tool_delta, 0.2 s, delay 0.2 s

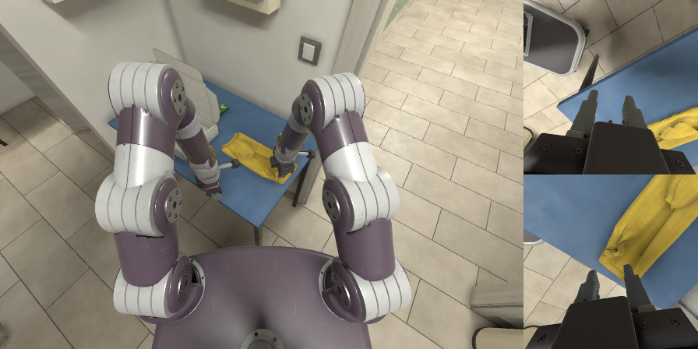R 71 719 471, -5 98 21, -25 -22 94, 39. L -159 711 372, 1 100 5, -25 -5 97, 39. Base. Head 0 58. Camera 829, 0 85 53, 100 0 0

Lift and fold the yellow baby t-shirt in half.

R499500500 L499500500500500500501 B540392624
